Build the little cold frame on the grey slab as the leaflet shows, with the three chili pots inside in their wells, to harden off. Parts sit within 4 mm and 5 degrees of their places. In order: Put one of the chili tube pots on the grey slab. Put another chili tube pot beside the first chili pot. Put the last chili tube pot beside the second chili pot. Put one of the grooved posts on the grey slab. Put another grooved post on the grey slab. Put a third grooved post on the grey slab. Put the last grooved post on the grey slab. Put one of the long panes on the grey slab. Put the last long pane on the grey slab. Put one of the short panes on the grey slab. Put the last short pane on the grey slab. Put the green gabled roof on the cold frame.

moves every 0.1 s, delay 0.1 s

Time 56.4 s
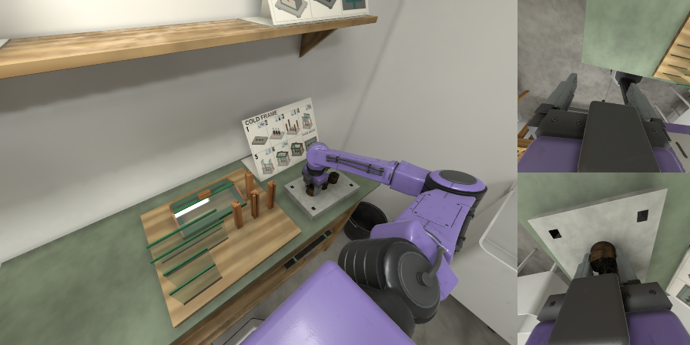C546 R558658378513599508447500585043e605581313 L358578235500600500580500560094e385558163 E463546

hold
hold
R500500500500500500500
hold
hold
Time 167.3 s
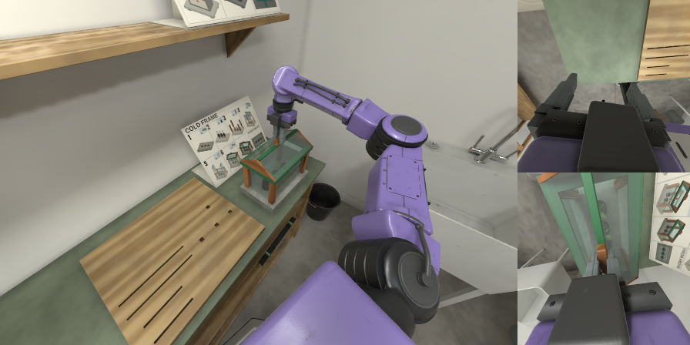C546 R520607398500600500424500565016e576561336 L359578235500600500580500560094e385557163 E463546

hold
hold
hold
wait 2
R500488499
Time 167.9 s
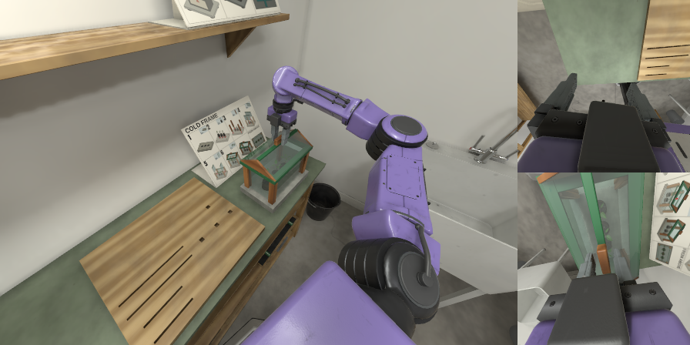C546 R520608398500600500424500565036e576561336 L359578235500600500580500560094e385557163 E463546

R499476495500500500506
R493469481
R486469464500500500507
R479477447
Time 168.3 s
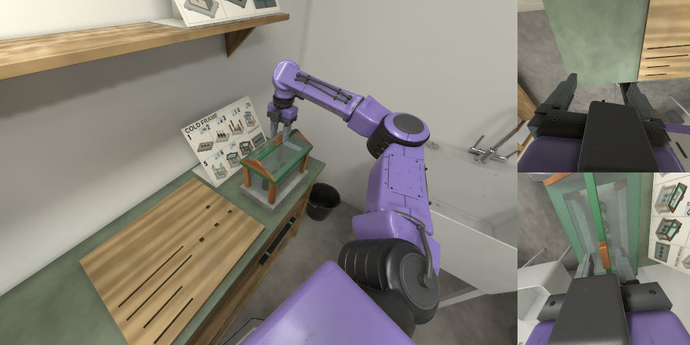C546 R519602396499600500425500566042e576559335 L359578235500600500580500560094e385557163 E463546

R476485437500500500507e515498492
R474491432e513500493
R473494430499500499506
R472495429
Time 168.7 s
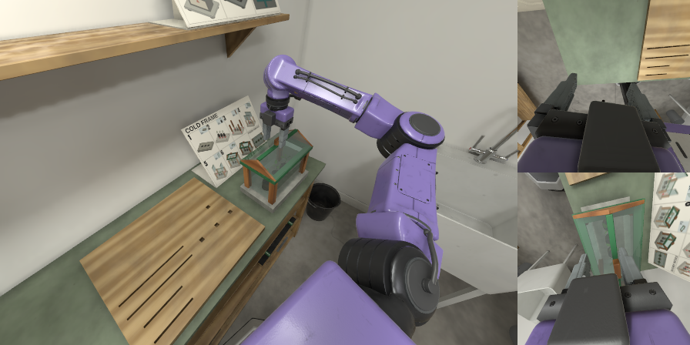C546 R512596379499600501425499566055e581558333 L359578235500600500580500560094e385557163 E463546

R472496429499500500506
R473496430
R475497434499500500503
R480497444
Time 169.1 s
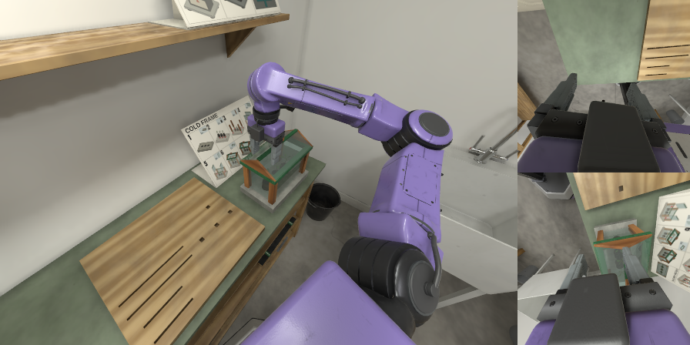C546 R503595357500600501425499566067e582556331 L359578235500600500580500560094e385557163 E463546

R484498457
R491499473
hold
hold
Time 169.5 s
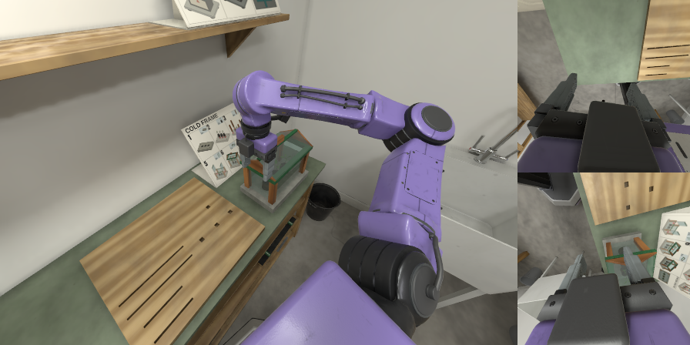C546 R498594342500600501425500566070e580552331 L359578235500600500580500560094e385557163 E463546

hold
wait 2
R499500500
hold
hold
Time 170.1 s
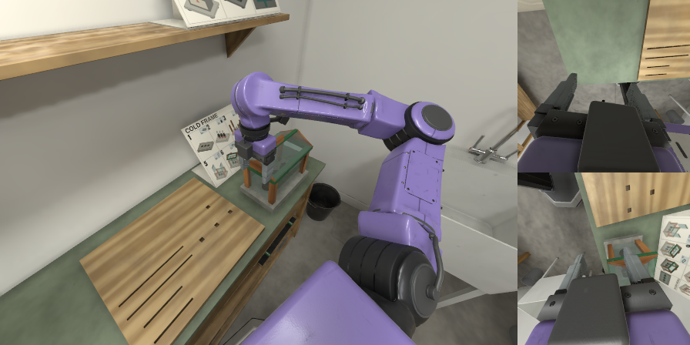C546 R497594341500600500425500566070e580552331 L359578235500600500580500560094e385557163 E463546

hold
hold
hold
hold
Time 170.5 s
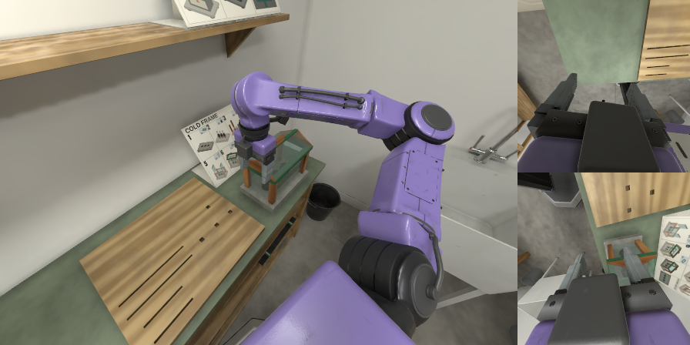C546 R497594341500600500425500566070e579552331 L359578235500600500580500560094e385557163 E463546

hold
hold
hold
hold
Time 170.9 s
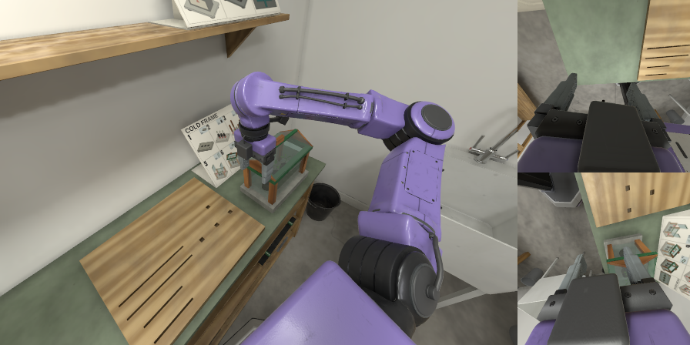C546 R497594341500600500425500566070e579552331 L359578235500600500580500560094e385557163 E463546

done
